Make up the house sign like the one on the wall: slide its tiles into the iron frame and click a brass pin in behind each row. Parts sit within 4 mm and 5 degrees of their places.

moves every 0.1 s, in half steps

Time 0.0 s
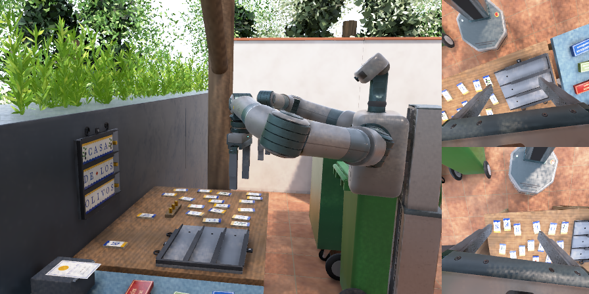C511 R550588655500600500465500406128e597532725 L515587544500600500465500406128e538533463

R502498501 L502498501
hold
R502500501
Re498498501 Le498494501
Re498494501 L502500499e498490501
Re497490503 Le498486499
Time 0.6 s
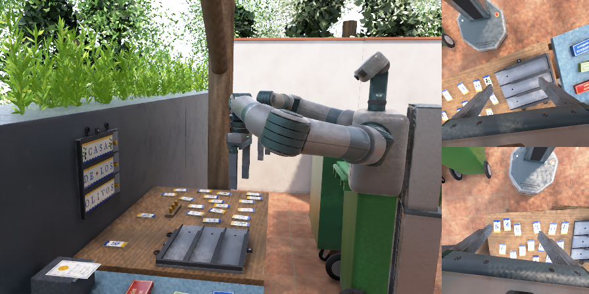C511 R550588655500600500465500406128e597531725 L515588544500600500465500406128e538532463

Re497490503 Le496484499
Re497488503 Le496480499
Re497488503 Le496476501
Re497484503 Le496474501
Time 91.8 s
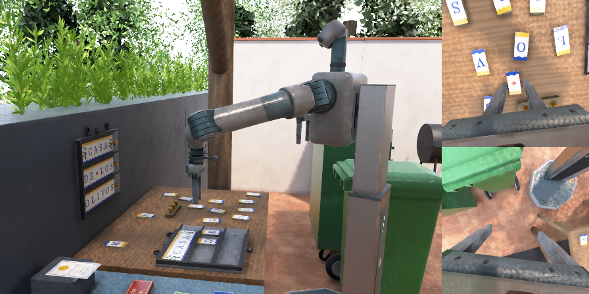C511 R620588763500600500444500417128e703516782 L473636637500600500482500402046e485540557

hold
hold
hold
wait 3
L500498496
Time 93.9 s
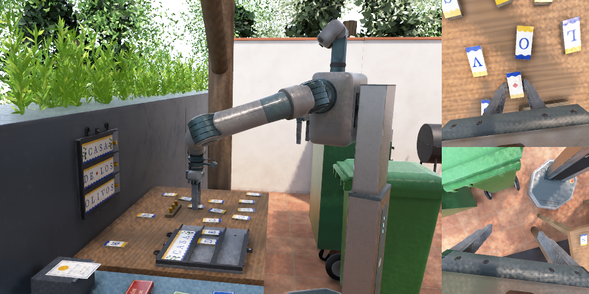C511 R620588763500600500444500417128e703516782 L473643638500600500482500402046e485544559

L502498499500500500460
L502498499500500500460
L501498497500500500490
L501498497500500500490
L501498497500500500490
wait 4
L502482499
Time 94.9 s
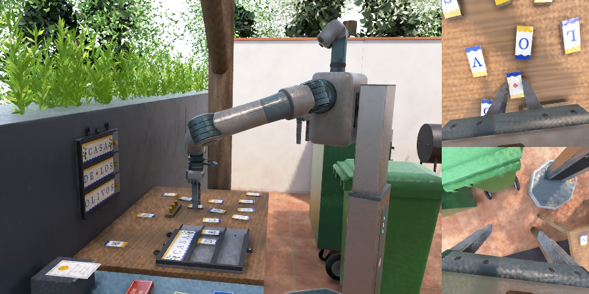C511 R620588763500600500444500417128e703516782 L473643637500600500482500402037e485544559

L503466494
L511450474
L519446444
L530458413500498500500
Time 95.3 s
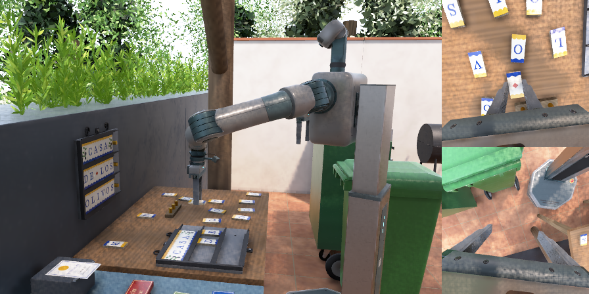C511 R620588763500600500444500417128e703516782 L475635632499600500482500402037e486540554

L539478392
L544494380e542470397
L545498378
L545498378499498498500
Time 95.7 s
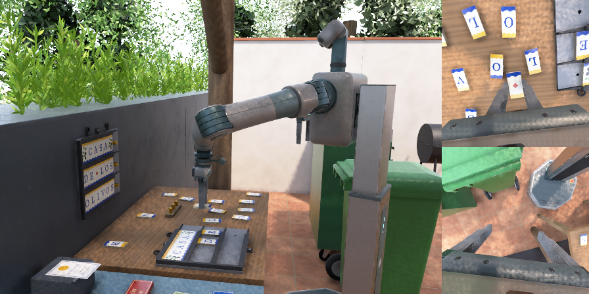C511 R620588762500600500444500417128e703516782 L482633611499600500483500401037e493535536

L545498378
L547502377
L546504379
L540510389500498500500
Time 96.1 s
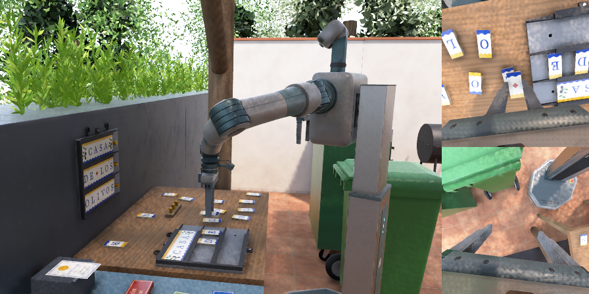C511 R620588762500600500444500417128e703516782 L490634590500600500484500401037e505529518

L535514406
L527514428
L519510451
L511504474
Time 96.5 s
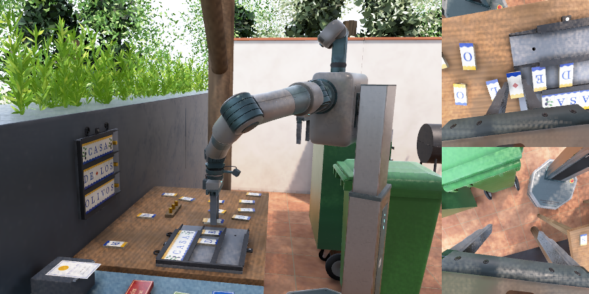C511 R620588762500600500444500417128e703516782 L494637578500600500485500401037e514525509

hold
hold
hold
L501508493
L499516485
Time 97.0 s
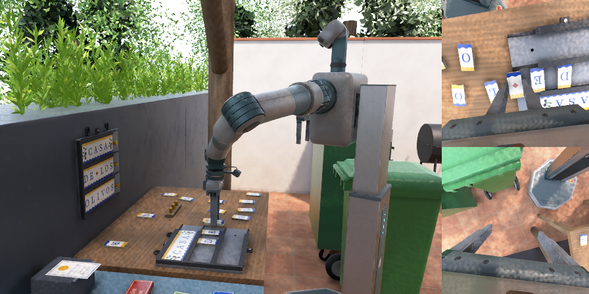C511 R620588762500600500444500417128e703516782 L494637577500600500485500401037e514524508

L498520471
L496516463
L496508455
L493502449
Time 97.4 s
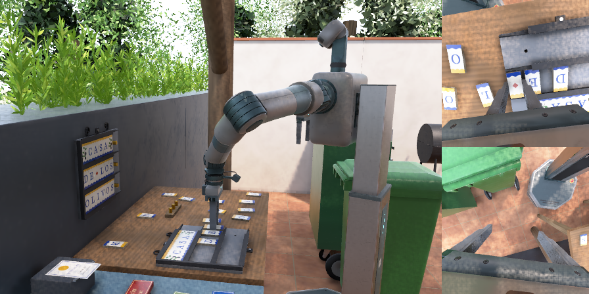C511 R620588762500600500444500417128e703516782 L494640572500600500485500401037e516523506

L493500445
L494500447
L496498455
L495498466500502500510
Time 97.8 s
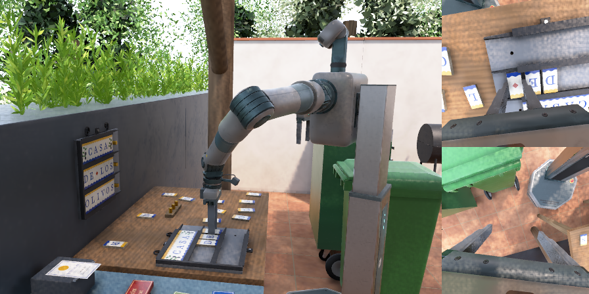C511 R620588762500600500444500417128e703516782 L492641562500600500485500401037e521520503

L498498480500500500509
L500498491
hold
hold
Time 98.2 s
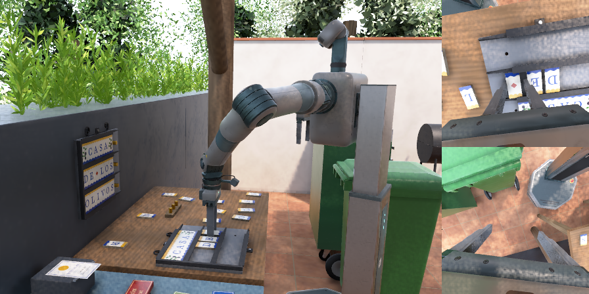C511 R620588762500600500444500417128e703516782 L492640560500600500485500401046e522519502

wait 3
L501498502
hold
hold
L503500501
hold
hold
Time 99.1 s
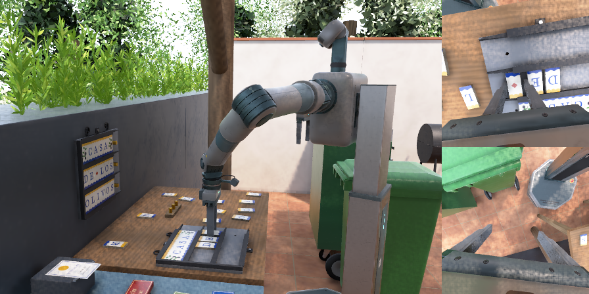C511 R620588762500600500444500417128e703516782 L492641560500600500485500401046e522519502

L502484499
L502470504
L501460527
L501462552500498500500
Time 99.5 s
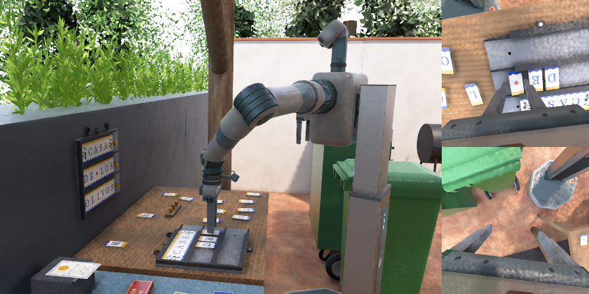C511 R620588762500600500444500417128e703516782 L492637561500600500485500401046e523518501

L499474582500494500500
L499488603500492500500
L500500612500492500500
L500506612500492500500e427544572
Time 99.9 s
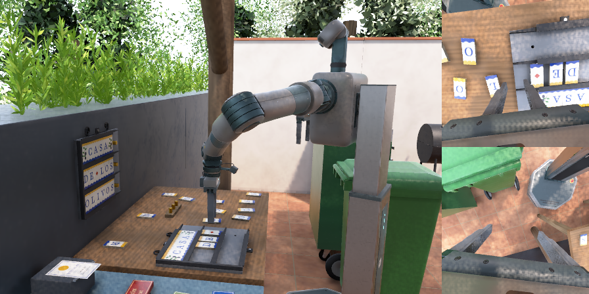C511 R620588762500600500444500417128e703516782 L491634580500600500489500401046e514524508

L500510600500492500500
L500512584500492500500
L501510561
L502508542
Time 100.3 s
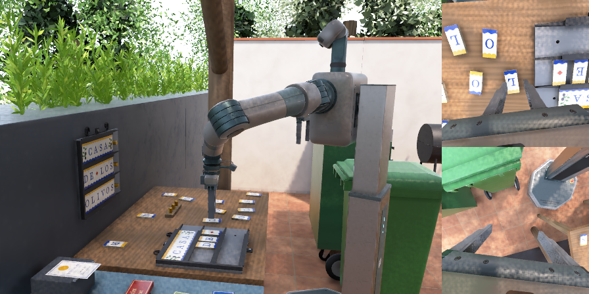C511 R620588763500600500444500417128e703516782 L491636595500600500493500400046e504530519

L503504521501498502500
hold
hold
hold
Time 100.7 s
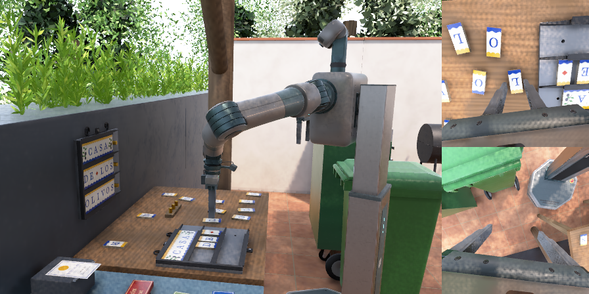C511 R620588762500600500444500417128e703516782 L491637596500600500494500400046e503531521

L502508499500502500500
L504520498500504500500
L504528498
L504528498
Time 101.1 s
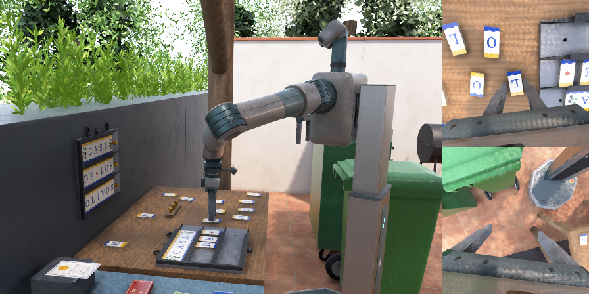C511 R620588762500600500444500417128e703516782 L491640596500600500492500400046e502533522

L502522499
L502516499
L502508499
hold
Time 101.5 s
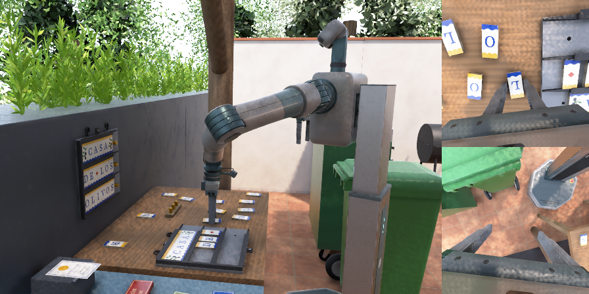C511 R620588762500600500444500417128e703516782 L492643596500600500492500400046e502534523

hold
L502500499500500500460
L502498499500500500460
L502498499500500500460
L502498499500500500490
L502498499500500500490
L502498499500500500490
hold
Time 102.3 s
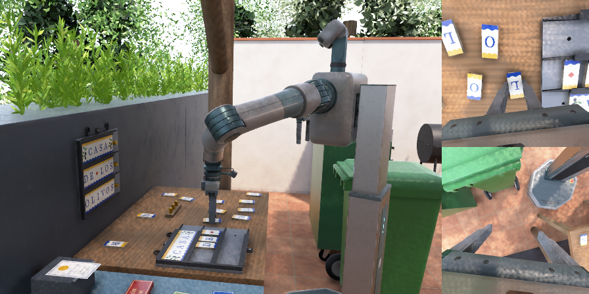C511 R620588762500600500444500417128e703516782 L492643596500600500492500400037e502534523

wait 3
L500482500
L502464495
L506450469500502500500
L510448440500506500500
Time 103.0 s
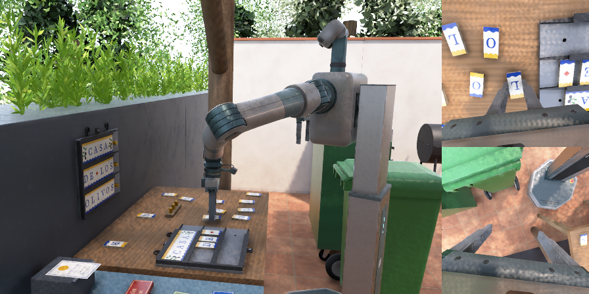C511 R620588763500600500444500417128e703516782 L492638595500600500492500400037e503532521

L514470417502510499500
L513494411502512499500
L513510424500510500500
L508512448
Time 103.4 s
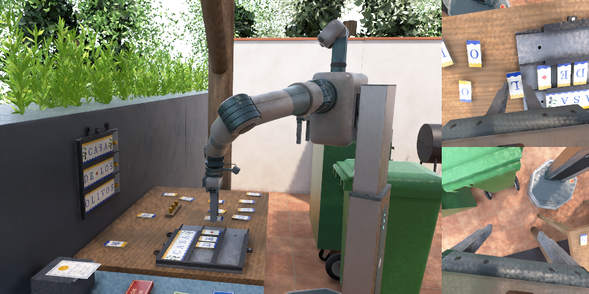C511 R621588762500600500444500417128e703516782 L494636581500600501486501401037e513525510

L505508472
hold
hold
hold
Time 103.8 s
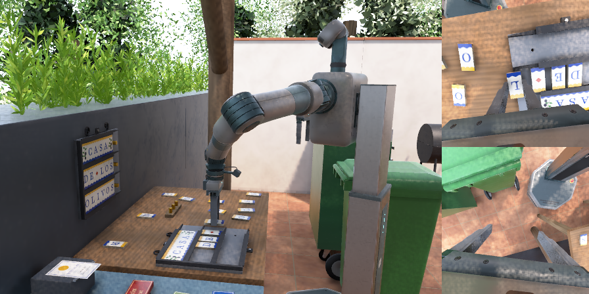C511 R620588762500600500444500417128e703516782 L494637577500600500485500401037e514524508

hold
hold
L501506493
L500514484
L498518471
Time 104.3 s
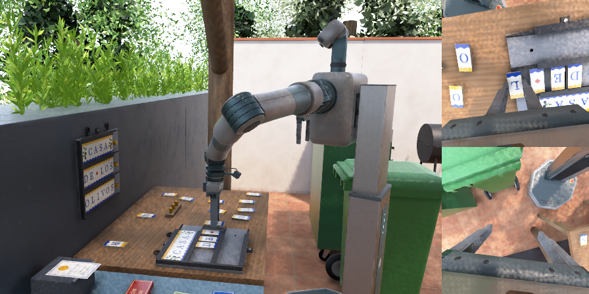C511 R620588762500600500444500417128e703516782 L494639576500600500485500401037e514524508

L496516463
L494510455
L493504449
L493500445
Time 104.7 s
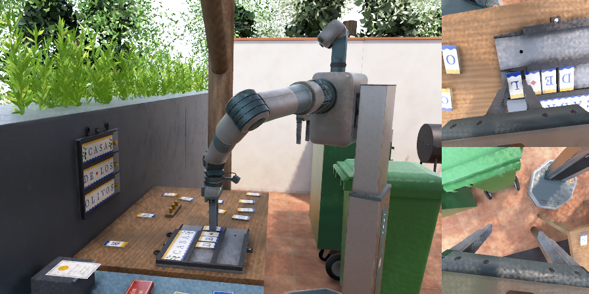C511 R620588762500600500444500417128e703516782 L493641568500600500485500401037e517522505

L494498447
L496498455
L495498466500500500510
L497498479500500500509
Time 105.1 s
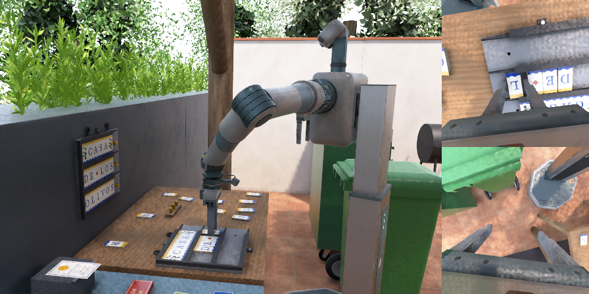C511 R620588762500600500444500417128e703516782 L492640560500600500485500401047e521519502

hold
hold
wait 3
L503482501
L500464504
